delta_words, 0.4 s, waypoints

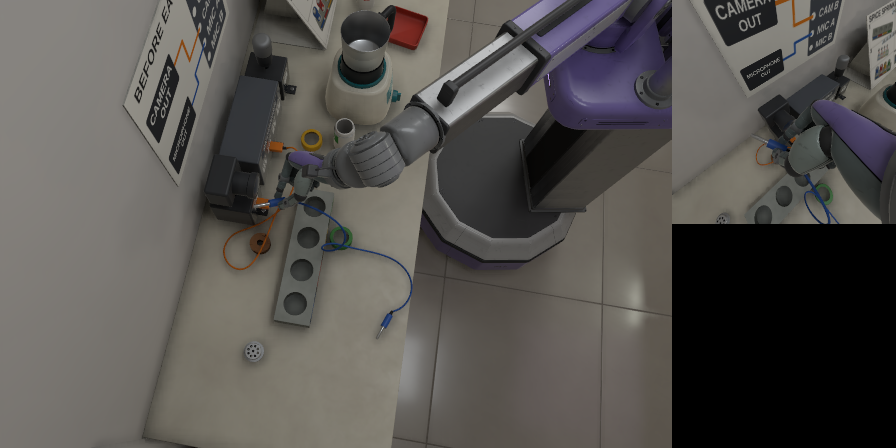R -82 896 350, -49 74 -46, -39 28 87, 0, tips 16 39 121, 16 61 122, 7 33 70, -8 29 64, -17 31 57. Base. Camera 1169, 1 95 32, 100 -2 0

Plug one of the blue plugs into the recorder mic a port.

R right 5 down 59 away 79 cw 9 tipright 4t501516494i502483495m500500501r500500498l501499502 B500500500
